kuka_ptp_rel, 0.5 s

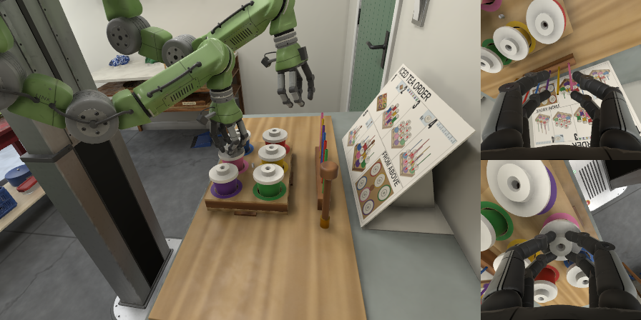R joints -40 -19 55 71 129 136 19, 369 42 128, 0 0 -100, -86 50 0, 13, tips 19 -14 145, 18 14 145, -18 14 145, -18 -14 145. L joints -3 -7 63 61 52 -128 -66, 566 143 227, 23 -12 -97, 45 89 0, 34, tips 18 25 147, 18 -25 146, -18 -25 147, -18 25 146. Torso joints 815. Base. Camera 579 -597 524, -23 80 -55, 97 20 -12

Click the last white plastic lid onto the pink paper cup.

R: PTP_REL {A1 0.15, A2 1.77, A3 -3.31, A4 -0.48, A5 2.35, A6 -3.35, A7 2.16}
R: GRIP(0.0)
R: SET_thumb({thumb_x 0.3, thumb_y 2.2, thumb_z -0.7})
R: SET_index({index_x -1.0, index_y -3.6, index_z -1.4})
R: SET_middle({middle_x -1.0, middle_y -5.5, middle_z -2.8})
R: SET_ring({ring_x -1.0, ring_y 4.3, ring_z -2.1})
L: PTP_REL {A1 0.13, A2 0.74, A3 -0.43, A4 -0.59, A5 -0.04, A6 0.19, A7 -0.23}
L: GRIP(34.6)
